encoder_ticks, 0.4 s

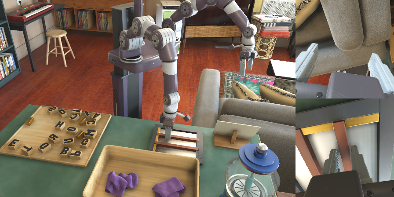R joints 17 50 32 86 1 12 133, 422 -296 30, 1 0 -100, -49 87 0, 25. L joints 6 41 5 83 1 41 -6, 569 235 258, 15 0 -99, 0 -100 0, 94. Torso joints 798. Base. Camera 974 -1157 895, -53 66 -54, 77 64 3
2237,2612,2416,3025,2057,2181,3565,25,2111,2516,2105,2997,2062,2519,1975,94,798,0,0,2048

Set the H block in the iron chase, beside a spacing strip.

2276,2524,2419,3093,2059,2200,3520,64,2111,2515,2106,2999,2062,2519,1976,94,798,0,0,2048
